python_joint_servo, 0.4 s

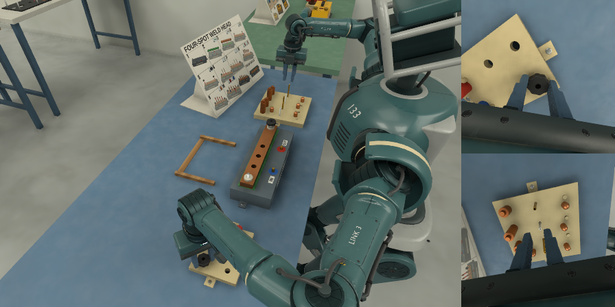R joints 132 84 -121 116 -82 98 -60, 356 -399 130, 0 -1 -100, -100 -2 0, 20. L joints 116 78 -125 112 -89 79 -12, 384 390 31, 0 0 -100, 70 72 0, 32. Torso joints 348. Base. Camera 184 723 736, 26 -69 -68, -94 -35 -1
right.servo_j([2.298, 1.469, -2.120, 2.031, -1.439, 1.706, -1.039])
right.gripper.move(0.020)
left.servo_j([2.018, 1.370, -2.185, 1.959, -1.552, 1.381, -0.209])
left.gripper.move(0.032)
torso.move(0.348)
base.move(0.000, 0.000, 0.000)

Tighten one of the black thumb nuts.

right.servo_j([2.275, 1.419, -2.104, 2.076, -1.408, 1.674, -1.112])
right.gripper.move(0.044)
left.servo_j([2.043, 1.374, -2.159, 1.967, -1.532, 1.427, -0.202])
left.gripper.move(0.000)
